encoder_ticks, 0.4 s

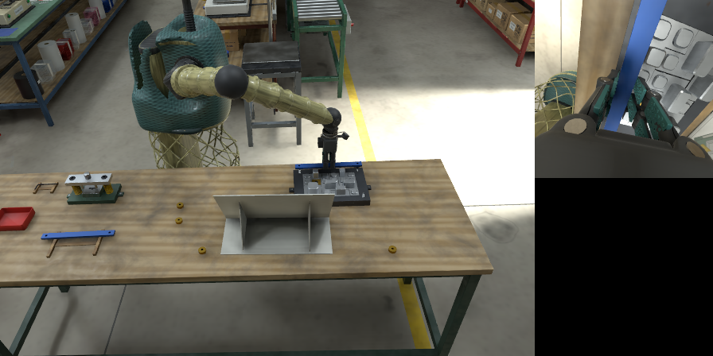R joints 123 41 34 104 111 54 29, 738 -294 81, 0 1 -100, 25 -97 -1, 26. Torso joints 697. Base. Camera 917 -1815 1276, -22 73 -64, 97 25 -5
3447,2514,2435,3227,3306,2667,2383,26,697,0,0,2048

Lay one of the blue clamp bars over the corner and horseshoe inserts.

3440,2511,2430,3229,3294,2653,2397,0,697,0,0,2048
